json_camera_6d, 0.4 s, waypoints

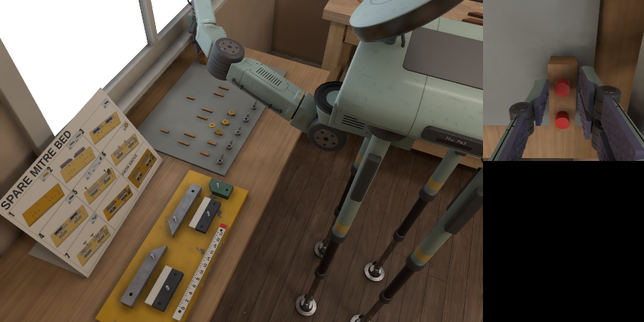R -147 -438 1527, -1 62 79, -91 -33 25, 30. Base. Camera 1007, 1 -61 -79
{"arm": {"position": [-0.147, -0.438, 1.527], "rotation": [-0.413, 0.715, -0.564, -0.911, -0.331, 0.248], "gripper": 0.030}, "base": [0.000, 0.000, 0.000]}

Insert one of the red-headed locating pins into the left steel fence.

{"arm": {"position": [-0.147, -0.435, 1.530], "rotation": [-0.413, 0.715, -0.564, -0.911, -0.331, 0.247], "gripper": 0.000}, "base": [0.000, 0.000, 0.000]}
